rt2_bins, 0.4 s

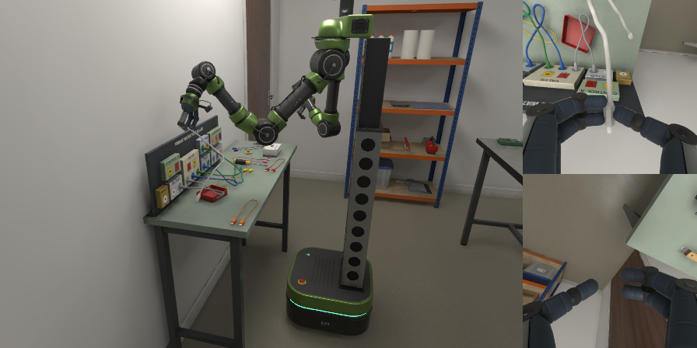R 253 -520 1053, 10 -28 -95, 85 52 -7, 27, tips 0 -22 130, 12 22 130, -12 21 131. L 591 517 1206, 26 0 -97, 0 100 0, 6, tips 0 12 126, 12 -12 129, -12 -11 130. Base. Camera -32 1692 1544, 24 -90 -37, -97 -26 0

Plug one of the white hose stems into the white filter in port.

0 128 128 128 128 128 128 201 128 128 128 128 128 128 128 128 128 114 125 46 131 150 117 255 128 128 128 128 128 128 128 128 128 128 128 128
